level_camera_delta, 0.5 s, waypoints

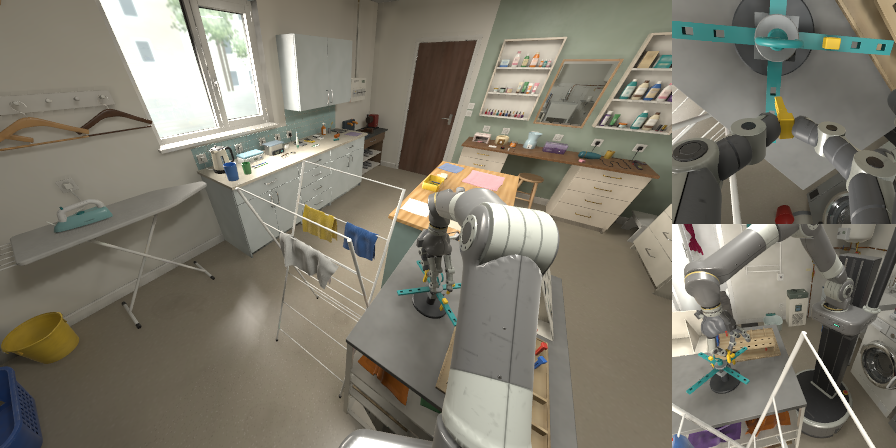R 355 644 598, 4 100 -8, 16 -9 -98, 7, tips 0 -14 175, 30 94 176, 0 16 177, -30 95 176. Base. Camera 1739, 0 58 81, 100 0 0

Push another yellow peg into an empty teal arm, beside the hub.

R494542504501500500493t500529483i500500500m500457474r500500500 B500500500
